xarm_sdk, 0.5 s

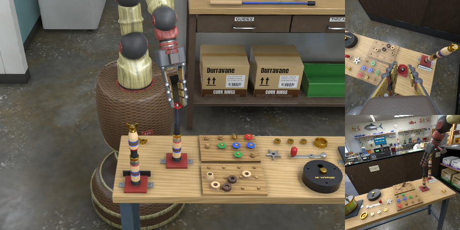R 598 -4 278, 45 0 -89, 0 -100 0, 30. Base. Camera 1798 -462 1153, -76 28 -59, 34 94 0
arm.set_servo_cartesian([598.1, -4.2, 278.3, -180.0, -26.8, 0.0])
arm.set_gripper_position(192)
base.move(0.0, 0.0, 0.0)

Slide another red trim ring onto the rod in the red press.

arm.set_servo_cartesian([598.7, -4.7, 248.7, -180.0, -26.8, 0.0])
arm.set_gripper_position(138)
base.move(-0.1, 0.1, 0.0)
